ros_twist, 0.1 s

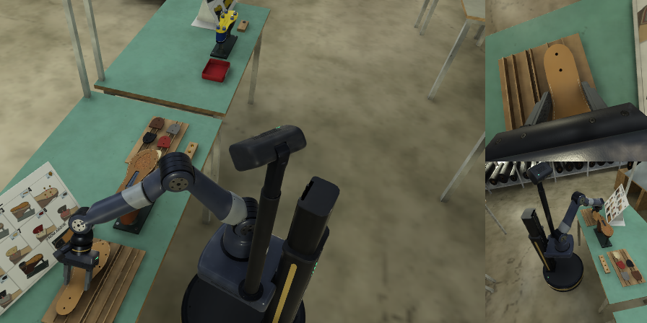R 421 467 41, -14 49 -86, 97 26 0, 59. Base. Camera -262 831 1318, 28 -64 -72, -88 -48 8

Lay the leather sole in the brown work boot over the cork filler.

twist: {linear: {x: 0.041, y: 0.003, z: 0.152}, angular: {x: 0.00, y: 0.00, z: 0.00}}
gripper: {position: 0.049}
cmd_vel: {linear: {x: 0.000, y: 0.000}, angular: {z: 0.00}}
